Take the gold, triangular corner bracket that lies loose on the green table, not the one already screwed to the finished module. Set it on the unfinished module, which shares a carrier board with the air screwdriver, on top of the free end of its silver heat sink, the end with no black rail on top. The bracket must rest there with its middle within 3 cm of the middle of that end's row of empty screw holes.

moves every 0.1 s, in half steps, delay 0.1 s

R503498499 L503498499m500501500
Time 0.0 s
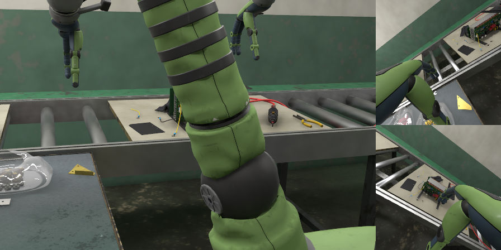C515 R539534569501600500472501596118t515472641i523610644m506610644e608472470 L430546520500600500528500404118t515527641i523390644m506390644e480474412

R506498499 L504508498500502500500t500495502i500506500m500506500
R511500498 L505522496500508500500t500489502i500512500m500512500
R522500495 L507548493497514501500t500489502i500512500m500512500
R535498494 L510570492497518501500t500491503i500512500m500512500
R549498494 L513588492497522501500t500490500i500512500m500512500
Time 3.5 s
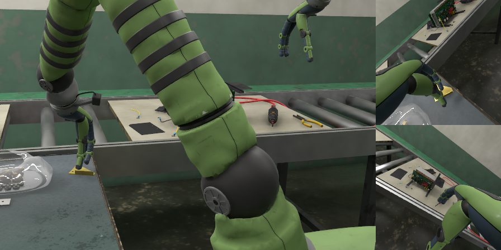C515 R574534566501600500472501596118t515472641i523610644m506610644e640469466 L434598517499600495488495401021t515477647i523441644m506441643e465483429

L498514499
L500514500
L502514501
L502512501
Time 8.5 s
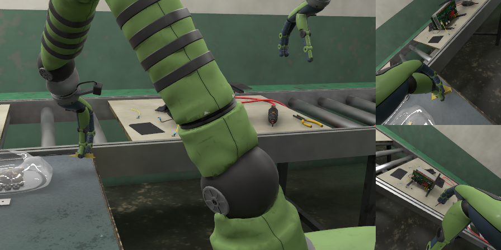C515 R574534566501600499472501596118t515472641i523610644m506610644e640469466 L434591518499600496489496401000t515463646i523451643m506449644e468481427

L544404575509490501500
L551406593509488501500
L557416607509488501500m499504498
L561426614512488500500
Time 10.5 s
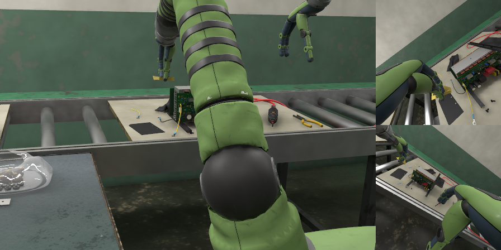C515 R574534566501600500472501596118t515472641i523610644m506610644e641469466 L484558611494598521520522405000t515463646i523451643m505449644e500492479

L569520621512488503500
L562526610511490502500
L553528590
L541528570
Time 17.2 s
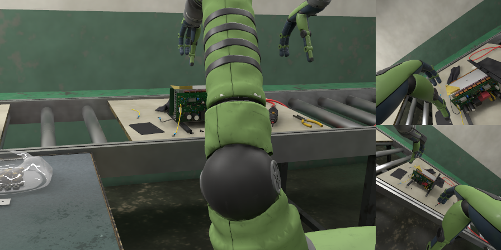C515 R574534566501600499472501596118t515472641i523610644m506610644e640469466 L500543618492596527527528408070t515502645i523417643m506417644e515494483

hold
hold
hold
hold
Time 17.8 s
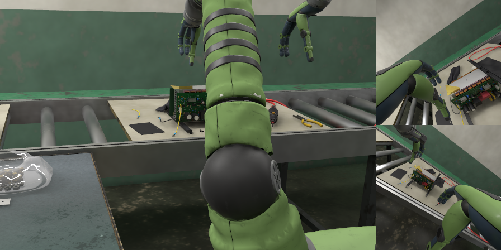C515 R574534566501600499472501596118t515472641i523610644m506610644e641469466 L500543618492596527527528408070t515502645i523417643m506417644e515494483

done
